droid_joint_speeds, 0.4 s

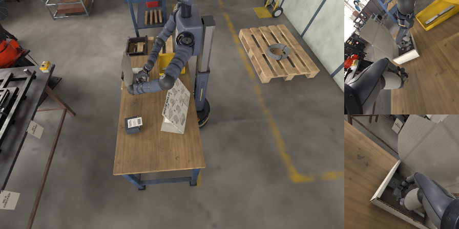R joints 36 4 -76 88 0 -84 78, 466 79 64, 0 0 -100, 100 -3 0, 17, tips 13 32 123, 22 65 125, 7 65 125, -10 43 56, -22 42 51. L joints 93 66 -123 93 -47 42 102, 475 315 167, 0 0 -100, -23 97 0, 0, tips 34 -65 101, 20 -42 63, 5 -41 64, -10 -37 59, -22 -38 54. Torso joints 822. Base. Camera 185 1219 1280, 2 -53 -85, -100 6 -6

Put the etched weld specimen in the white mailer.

[-0.06, -0.03, -0.10, -0.26, -0.07, 0.24, 0.11, 0.97, 0.000, 0.000, 0.000, 0.000, 0.000, 0.000, 0.000, 0.000, 0.000, 0.000, 0.000, 0.000, 0.000, 0.000, 0.000, 0.00, 0.00, 0.00, 0.00, 0.00, 0.00, 0.00, 1.00, 0.000, 0.000, 0.000, 0.000, 0.000, 0.000, 0.000, 0.000, 0.000, 0.000, 0.000, 0.000, 0.000, 0.000, 0.000, 0.000, 0.000, 0.000, 0.000]
